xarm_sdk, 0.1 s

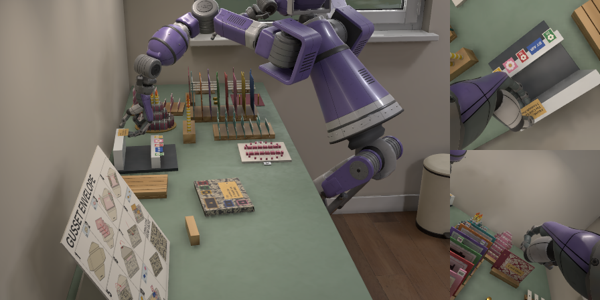R 541 -80 271, 25 24 -94, 68 64 35, 0, tips 33 78 94, 28 110 121, 5 40 64, -10 38 59. L 457 557 91, 53 55 -65, 45 47 76, 23, tips 15 -28 124, 24 -66 125, 6 -66 125, -10 -41 66. Base. Camera -923 1726 730, 59 -72 -37, -78 -63 -1
right.set_servo_cartesian([541.3, -79.8, 271.5, 159.8, 0.0, 133.2])
right.set_gripper_position(0)
right.move_thumb(33.1, 78.2, 94.4)
right.move_index(28.3, 109.7, 121.1)
right.move_middle(5.2, 39.7, 64.3)
right.move_ring(-9.7, 38.0, 59.0)
left.set_servo_cartesian([456.9, 557.1, 91.4, 130.5, 0.0, 136.3])
left.set_gripper_position(206)
left.move_thumb(15.1, -27.7, 124.1)
left.move_index(24.2, -66.0, 125.5)
left.move_middle(6.2, -65.9, 125.2)
left.move_ring(-9.8, -40.6, 66.3)
base.move(0.0, 0.0, 0.0)

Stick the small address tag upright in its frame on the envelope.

right.set_servo_cartesian([541.2, -79.8, 271.6, 159.8, 0.0, 133.2])
right.move_thumb(33.0, 78.4, 95.0)
right.move_index(28.3, 109.2, 121.6)
right.move_middle(5.2, 39.7, 64.2)
right.move_ring(-9.7, 38.0, 59.1)
left.set_servo_cartesian([457.2, 558.1, 95.5, 130.2, 0.2, 136.3])
left.set_gripper_position(208)
left.move_thumb(15.2, -27.6, 124.1)
left.move_index(24.0, -65.5, 125.1)
left.move_middle(6.3, -65.8, 124.9)
left.move_ring(-9.9, -40.6, 66.0)
base.move(-0.3, 0.0, 0.0)
